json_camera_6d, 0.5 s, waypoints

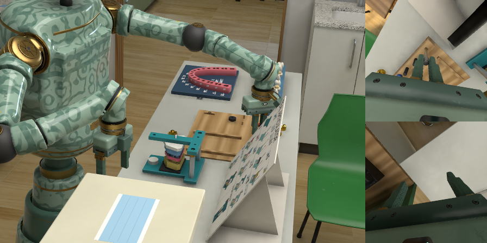R -181 131 1599, -4 90 43, 51 -35 78, 90. L 240 32 1940, -5 90 43, -95 10 -30, 13. Base. Camera 974, 4 -90 -44
{"right": {"position": [-0.181, 0.131, 1.599], "rotation": [-0.860, -0.251, 0.444, 0.509, -0.354, 0.785], "gripper": 0.090}, "left": {"position": [0.240, 0.032, 1.940], "rotation": [0.313, 0.422, -0.851, -0.949, 0.096, -0.302], "gripper": 0.013}, "base": [0.000, 0.000, 0.000]}

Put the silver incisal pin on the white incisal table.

{"right": {"position": [-0.181, 0.131, 1.599], "rotation": [-0.860, -0.248, 0.446, 0.509, -0.354, 0.785], "gripper": 0.090}, "left": {"position": [0.242, -0.004, 1.923], "rotation": [0.314, 0.428, -0.847, -0.948, 0.098, -0.302], "gripper": 0.000}, "base": [0.000, 0.000, 0.000]}
